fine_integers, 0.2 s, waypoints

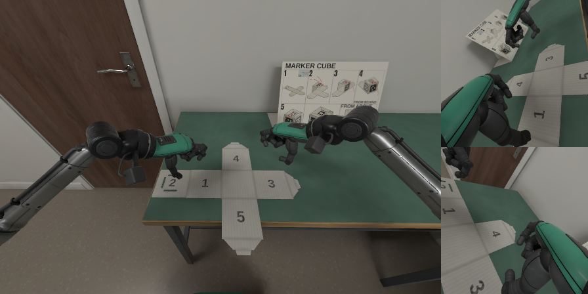R 504 -158 906, 8 15 -98, 79 60 16, 30, tips 16 15 109, 16 77 109, 6 43 75, -10 40 66, -21 39 60. L 456 84 900, 12 -22 -97, -55 80 -25, 42, tips 15 -4 124, 16 -77 108, 6 -44 74, -10 -40 66, -21 -39 60. Base. Head 0 34. Camera 163 0 1258, 72 0 -69, 0 -100 0
50384,-15826,90572,13769,28009,2715,3031,1572,1497,10853,1574,7727,10915,627,4329,7463,-1032,4042,6606,-2149,3901,6003,45585,8360,90009,-9111,29264,-3776,4155,1525,-402,12411,1593,-7733,10778,609,-4382,7412,-973,-3997,6596,-2089,-3867,5956,0,0,0,13,5921

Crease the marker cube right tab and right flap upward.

50629,-14740,88517,17719,26342,779,2594,1614,1923,10734,1629,7526,10805,629,4328,7452,-1042,4050,6604,-2133,3901,5893,43163,3345,87867,-10597,28981,-2597,2404,1657,-2071,11354,1754,-6978,10553,608,-4380,7401,-976,-4053,6483,-2076,-3916,5855,13,43,4,29,5924
